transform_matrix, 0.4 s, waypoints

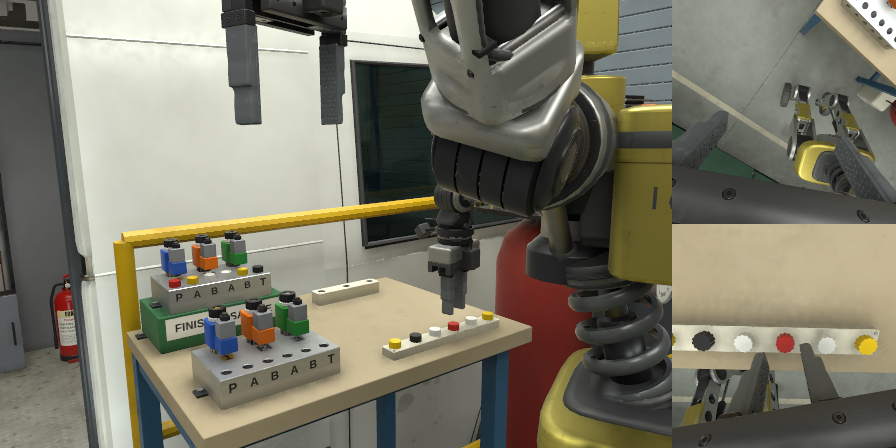R 277 -284 65, 0 0 -100, -16 -99 0, 33. L 225 257 412, 0 0 -100, 0 -100 0, 110. Base. Camera -66 637 391, 54 -82 -17, -84 -55 -2
right matrix: 0.987 -0.160 0.000 0.277 -0.160 -0.987 0.001 -0.284 0.000 -0.001 -1.000 0.065; gripper: 0.033
left matrix: 1.000 0.001 0.001 0.225 0.001 -1.000 -0.002 0.257 0.001 0.002 -1.000 0.412; gripper: 0.110
base: 0.000 0.000 0.000

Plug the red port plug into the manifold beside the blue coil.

right matrix: 0.988 -0.157 -0.002 0.277 -0.157 -0.988 0.001 -0.286 -0.002 -0.001 -1.000 0.032
left matrix: 1.000 0.001 0.001 0.225 0.001 -1.000 -0.001 0.257 0.001 0.001 -1.000 0.412
